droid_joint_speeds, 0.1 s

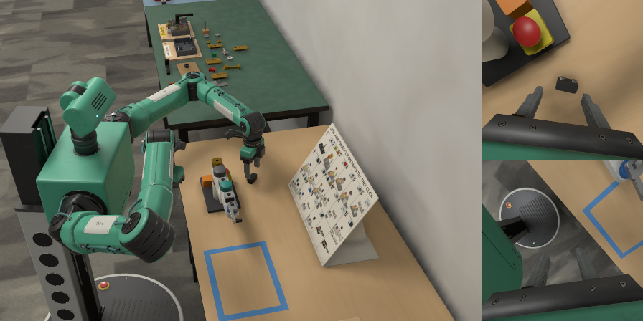R joints 127 36 -86 133 -51 87 25, 307 -96 244, 0 1 -100, 96 -30 0, 46. L joints 91 57 -89 109 91 -92 -152, 550 296 61, 0 0 -100, 41 91 0, 68. Torso joints 492. Base. Camera 607 -1343 1325, -5 80 -60, 100 5 -1

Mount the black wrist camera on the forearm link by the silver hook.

[0.00, 0.00, 0.00, 0.00, 0.00, 0.00, 0.00, 0.59, -0.06, 0.05, -0.03, -0.04, -0.06, 0.05, -0.34, 0.38, -0.002, 0.000, 0.000, 0.00]
